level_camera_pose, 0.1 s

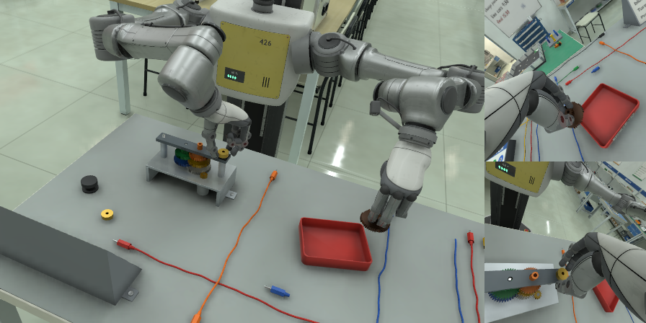R 15 524 713, 0 100 -1, 82 0 57, 28, tips 15 29 134, 26 73 135, 7 72 135, -11 44 71. L 320 520 547, 0 100 0, 36 0 93, 9, tips 16 -36 134, 26 -63 136, 7 -61 136, -11 -46 63. Camera 648, 7 61 79, 99 -11 0
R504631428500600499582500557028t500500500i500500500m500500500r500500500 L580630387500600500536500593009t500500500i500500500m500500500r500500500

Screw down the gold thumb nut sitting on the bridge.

R504631428500600500582500557028i500499500 L580630387500600500536500593000t500494498i499505499m500502499
